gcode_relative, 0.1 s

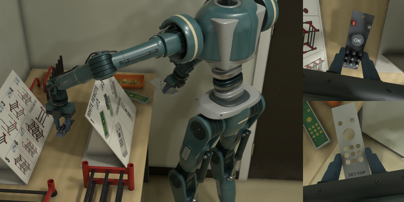R 315 34 69, 51 2 -86, 5 -100 0, 51. L 321 604 102, 0 0 -100, -79 -61 0, 35. Base. Camera -1093 1237 1272, 65 -51 -57, -61 -79 0

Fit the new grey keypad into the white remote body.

T1 G91 G1 X0.0 Y0.0 Z0.0 A0.0 B0.0 C0.0 S41.4
T2 G91 G1 X11.6 Y-14.6 Z15.9 A-0.1 B0.1 C1.4 S31.7
